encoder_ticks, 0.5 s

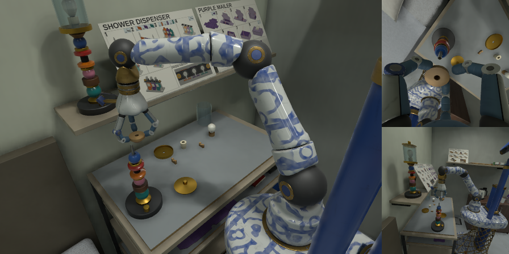R joints 16 34 70 78 -32 87 128, 491 221 318, 3 3 -100, 21 -98 -3, 42, tips 0 -35 135, 19 11 130, -26 16 133. Torso joints 550. Base. Camera -98 485 734, 65 -54 -54, -66 -75 -5
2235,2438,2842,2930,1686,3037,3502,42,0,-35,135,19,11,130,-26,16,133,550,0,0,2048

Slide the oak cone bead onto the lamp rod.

2203,2455,2824,2907,1672,3038,3505,27,0,-27,133,19,11,130,-21,8,130,550,0,0,2048
